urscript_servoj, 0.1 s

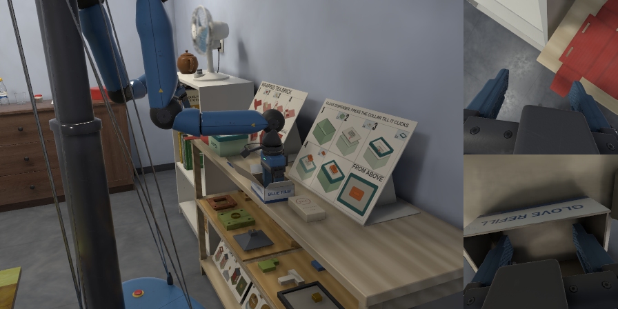R joints 42 -6 96 0 -90 -14, 312 -421 15, 0 0 -100, -46 -89 0, 86. L joints 19 9 97 0 -82 -20, 555 385 144, 40 14 -91, 3 -99 -14, 87. Torso joints 798. Base. Camera -584 -1229 520, 64 71 -30, 73 -68 -4
servoj([0.7270, -0.1122, 1.6700, -0.0005, -1.5627, -0.2503]) # right
rq_move(21) # right
servoj([0.3382, 0.1657, 1.6948, 0.0034, -1.4229, -0.3413]) # left
rq_move(19) # left
set_torso([0.798])
set_base([0.000, 0.000, 0.0000])

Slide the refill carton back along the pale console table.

servoj([0.7160, -0.0755, 1.6184, -0.0005, -1.5462, -0.2741]) # right
servoj([0.3343, 0.1679, 1.6952, 0.0003, -1.4259, -0.3379]) # left
